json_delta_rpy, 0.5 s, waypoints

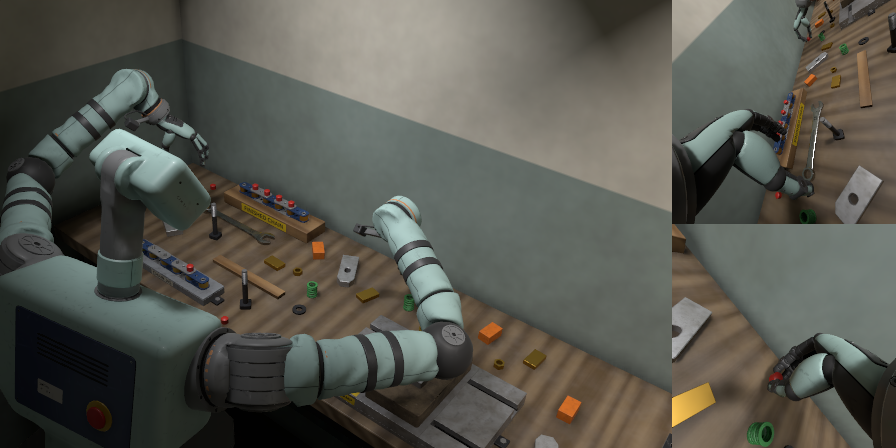R 637 -261 66, 0 0 -100, 100 -7 0, 9, tips 13 29 105, 18 51 105, 3 49 105. L 614 293 173, 0 0 -100, -57 82 0, 69, tips 12 1 104, 18 -81 105, 3 -80 105. Base. Camera -497 -643 942, 75 37 -55, 46 -89 4

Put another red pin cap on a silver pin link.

{"right": {"position": {"x": -54.9, "y": 114.6, "z": 31.0}, "rotation": {"roll": 0.2, "pitch": 0.3, "yaw": 6.0}, "grip": 0.00, "thumb": {"thumb_x": 0.8, "thumb_y": 6.5, "thumb_z": -1.8}, "index": {"index_x": -0.4, "index_y": -4.5, "index_z": -1.3}, "middle": {"middle_x": 0.0, "middle_y": -1.0, "middle_z": -1.1}}, "left": {"position": {"x": 0.0, "y": 1.2, "z": -0.5}, "rotation": {"roll": 0.1, "pitch": -0.1, "yaw": -0.2}, "grip": 0.87, "thumb": {"thumb_x": 0.1, "thumb_y": -0.1, "thumb_z": 0.0}, "index": {"index_x": 0.0, "index_y": -0.2, "index_z": 0.0}, "middle": {"middle_x": 0.0, "middle_y": -0.2, "middle_z": 0.0}}, "base": {"forward": 0.1, "left": 0.0, "turn_left": 0.0}}
